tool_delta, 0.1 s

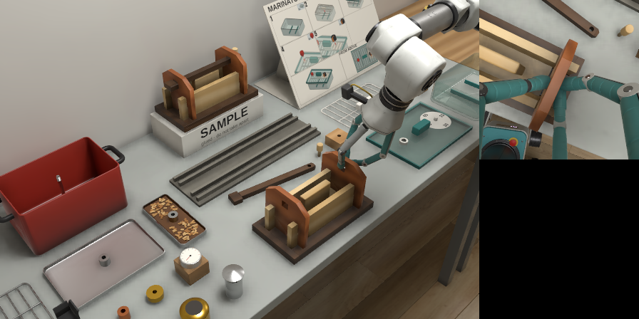R 211 749 896, -29 93 24, 79 9 60, 6, tips 0 -17 199, 7 2 198, -2 2 198. Base. Camera 865, -2 63 77, 100 3 0

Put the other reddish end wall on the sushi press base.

R500500501501500500501t500522492i494489496m506485495 B500500500
